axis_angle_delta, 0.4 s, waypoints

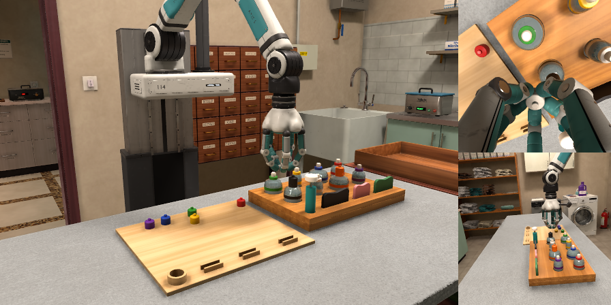R 579 145 130, 0 -1 -100, 97 23 0, 19, tips 0 -15 146, 16 -5 146, 11 15 146, -11 15 147, -17 -5 146. Base. Camera 1358 -375 382, -88 42 -23, 43 90 -1

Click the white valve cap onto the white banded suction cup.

position: 0.1 9.4 -0.4; rotation: 0.99 -0.12 0.04 0.4; gripper: 0.5; thumb: 0.0 1.0 -0.5; index: -1.1 0.3 -0.6; middle: -0.7 -0.9 -0.6; ring: 0.8 -1.1 -0.7; little: 1.0 0.2 -0.6
base: -0.1 0.0 0.0
